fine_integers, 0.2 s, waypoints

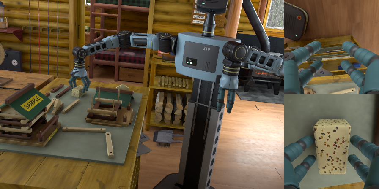R 396 -621 54, -1 0 -100, 27 -96 0, 58, tips 19 -37 131, 19 37 131, -19 37 131, -19 -37 131. L 505 287 236, 0 0 -100, 93 37 0, 32, tips 19 24 131, 19 -24 131, -19 -24 131, -19 24 131. Base. Camera 1554 584 629, -79 -51 -34, -57 82 8
39606,-62133,5360,-31112,-4201,126,5785,1899,-3667,13114,1857,3738,13113,-1857,3701,13110,-1857,-3691,13079,50534,28672,23606,17584,26011,-34,3216,1865,2434,13064,1857,-2402,13130,-1857,-2394,13122,-1857,2441,13127,0,0,0

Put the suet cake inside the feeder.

39608,-62136,5360,-31112,-4203,121,3804,1899,-2467,13114,1857,2538,13113,-1857,2501,13110,-1857,-2491,13079,50522,28672,23610,17588,26018,-55,3187,1865,2441,13061,1857,-2355,13048,-1857,-2416,13129,-1857,2364,13065,9,1,0
